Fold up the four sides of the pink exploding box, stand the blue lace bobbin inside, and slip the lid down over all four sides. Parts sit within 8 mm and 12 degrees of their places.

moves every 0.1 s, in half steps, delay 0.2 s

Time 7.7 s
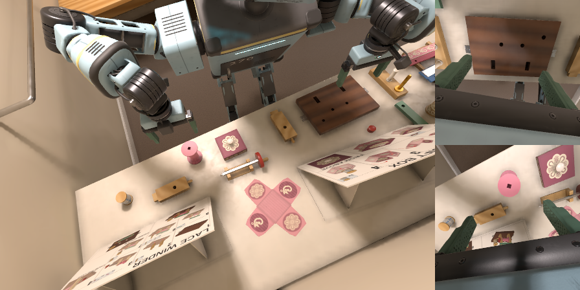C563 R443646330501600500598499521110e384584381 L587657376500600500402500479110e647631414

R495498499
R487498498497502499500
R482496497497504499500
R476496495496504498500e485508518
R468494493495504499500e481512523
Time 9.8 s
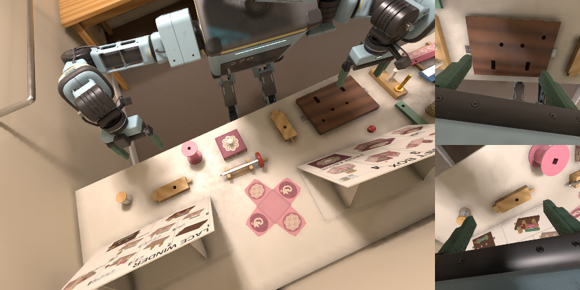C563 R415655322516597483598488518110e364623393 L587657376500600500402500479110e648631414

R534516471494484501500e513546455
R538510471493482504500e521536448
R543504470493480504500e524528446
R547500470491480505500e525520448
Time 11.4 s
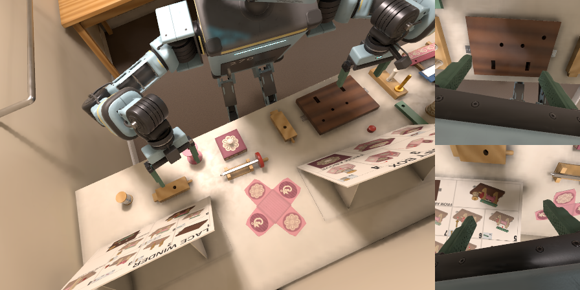C563 R447652303508594467578514561110e383636357 L587657376500600500402500479110e647631414

R502498499500498500500
hold
hold
hold
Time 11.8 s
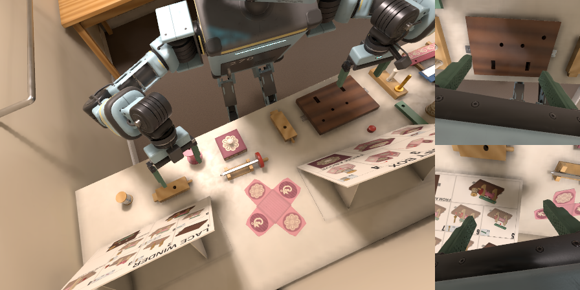C563 R448651302507594467576516562110e385635355 L587657376500600500402500479110e648631414

R518482494502488503500e516486484 L484506484498508501483e493496481
R538464489507476508496e534464466 L465512467498516504465e484490461
R567462479509462511500e553442453 L446518448498524504500e478484443
R591468470509454511496e571436447 L435524436495532503463e465492425
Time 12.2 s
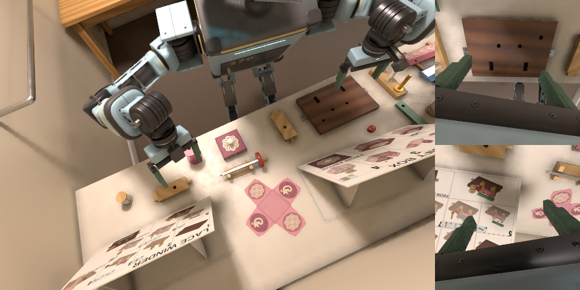C563 R451649302508594468572517567110e386634354 L584658374499600499401499483102e647631412

R603478465511450510500e584440446 L427526431493534504500e457506419
R609490464511448510500e598460445 L424528429494534506474
R609504464510448508500e602482449 L424530429493534504500
R607520465509448507496e603494458 L424530429493534504478
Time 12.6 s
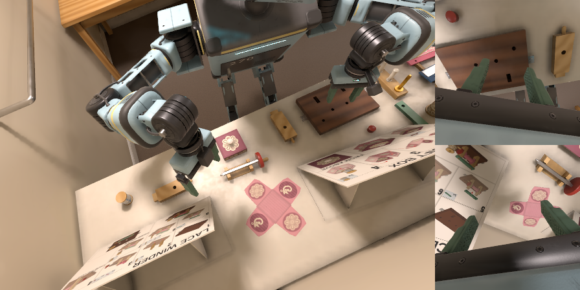C563 R474643294509598480538515591103e407619340 L568664358495600497401496510045e637630392

R603538465507448505500 L424532429491534505500
R597552468509448504500 L425534431490534503481
R589568471510446501500 L425534431490534503500
R575584474509446499497 L425536431492534502491
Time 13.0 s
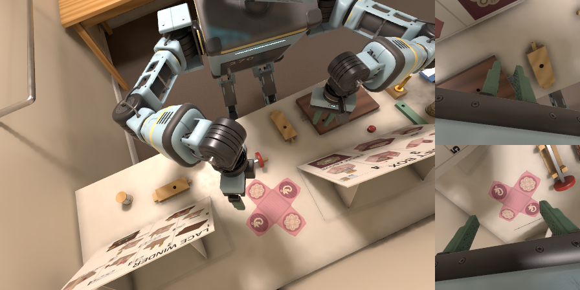C563 R494648288510599490504509599099e424619333 L553670344492599493405494532016e627634381

R559598477508448498500 L426540430490534503500
R543604482507448496500 L428542433490534503500
R528604488507446496500e538546498 L439544443489534502500
R518594494507448496500e531538501 L450544455489532502500
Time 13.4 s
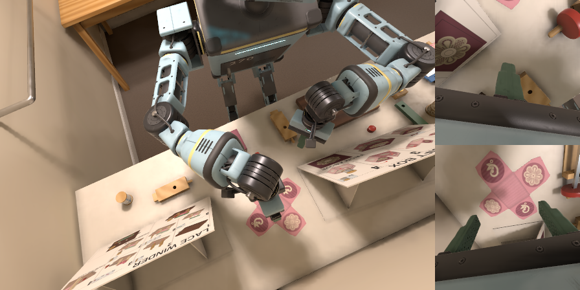C563 R510667283512599502464502593096e443626330 L537678329488599490417496555000e613638370

R508570498506458494500 L468538470491526501500e479514492
R503546498504468495500 L483530482494520501500
R500524500502482496500 L493516492
L499506498498504501500
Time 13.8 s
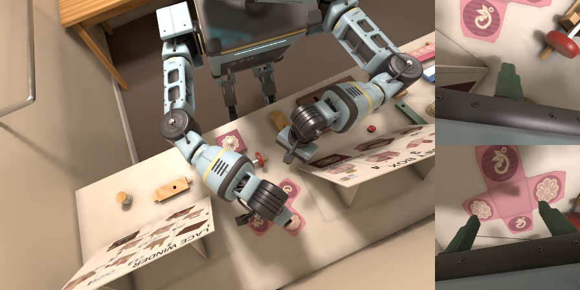C563 R513685283513598512434500575096e450635330 L528687320485598487431499572000e603643365

R500500500
hold
R500504500
R494522501
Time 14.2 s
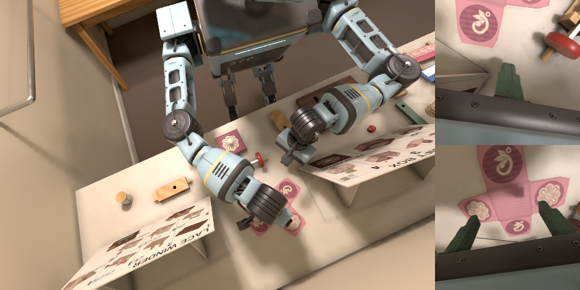C563 R513687283514598513430500571096e451637330 L527688320484598486434500575000e603644365

R489542504
R490546503
R494542501
R498532501
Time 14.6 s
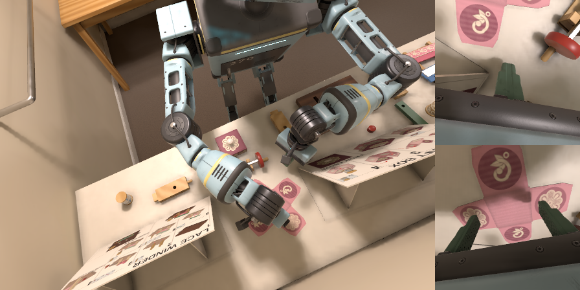C563 R511693283514598513430500571096e449639330 L527688320484598486434500575000e603644365

R500522500
R502510499
hold
L500502500
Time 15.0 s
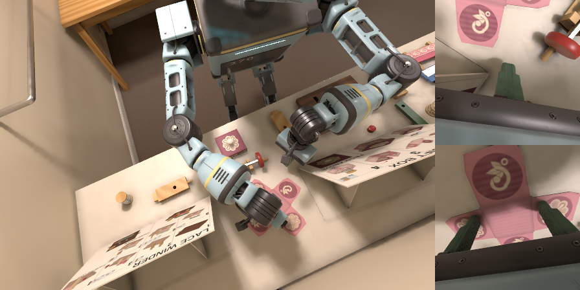C563 R511698283513598514430500572096e449643331 L527688320484598486434500575000e603644365

hold
L499502498
R500508500500500500500 L494510501500498500500
R500508500500498500500 L487518505
R498508501500490500500 L490514503
R493508504500480500500 L497506499
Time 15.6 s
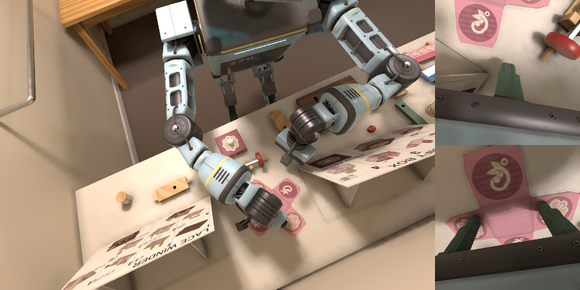C563 R511698283513598514430499572096e449643331 L527689320484598486433500574000e603644365

R491508508501468502500
R487508510501460502500
R488508512500464500500
R489508509501472502500
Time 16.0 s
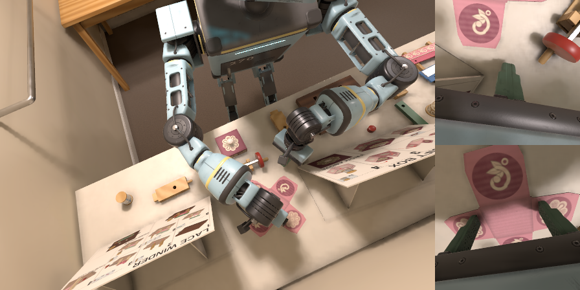C563 R510698284511598515421499561096e450643331 L526691321484598486433500574000e602645364

R493508504501484502500
hold
hold
L508508486506502494500
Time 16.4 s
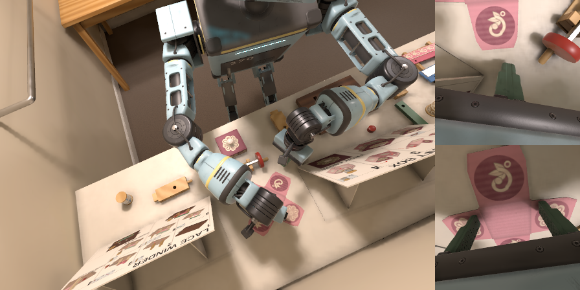C563 R508698285508598517410499544096e449643331 L526691321484598486433500574000e602645364

L515518475509506488500
L511526480513512483500
L507528489518514480500
L503522494518512483500
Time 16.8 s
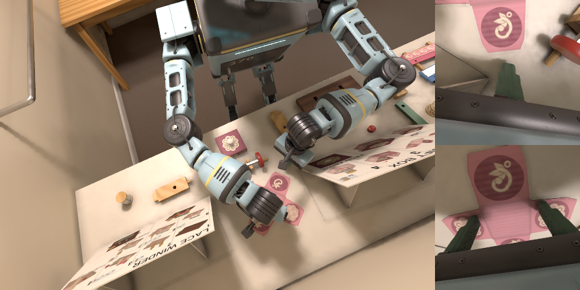C563 R508698285508598517410499544096e449643331 L528693317490599491435500576000e597645362

L501516497514510487500
L500510500
hold
R498508501
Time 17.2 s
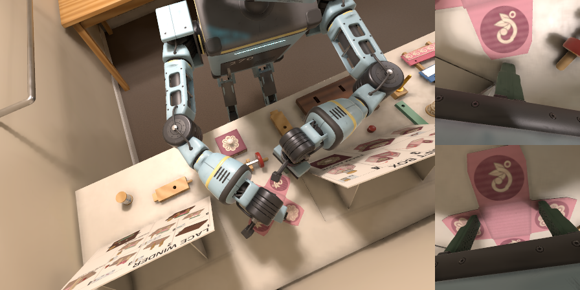C563 R508698286508598517410500544096e449643331 L528697316500600502442498581000e591644360

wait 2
R498512501 L498508501
R498514501 L498506501502498499500
L493506492
L487506482
L487500482
